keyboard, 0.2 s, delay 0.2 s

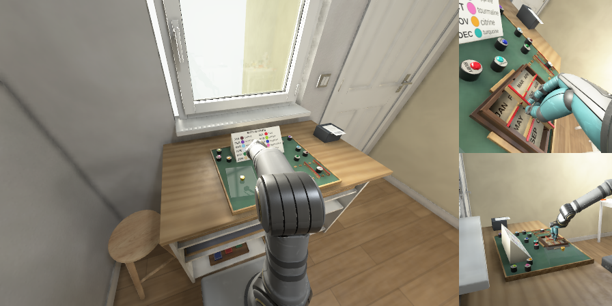R 206 510 478, 6 100 6, 96 -8 27, 0, tips 13 33 104, 18 44 105, 4 45 105. Base. Camera 569, 0 63 78, 100 0 0

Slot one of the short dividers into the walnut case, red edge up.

> d1 f1 s1
